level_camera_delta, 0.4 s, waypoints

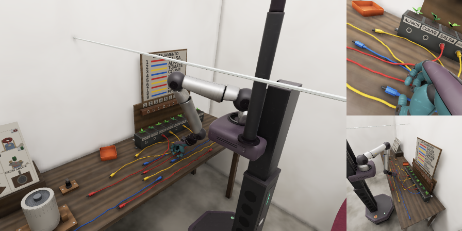R 41 804 1091, -23 95 -20, -68 -1 73, 10, tips 17 29 106, 17 65 107, 6 43 74, -10 40 66, -22 39 60. Base. Camera 834, 1 43 90, 100 -3 0

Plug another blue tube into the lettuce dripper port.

R487529488499500500499t500500500i500500500m500500500r500500500l500500500 B500500500
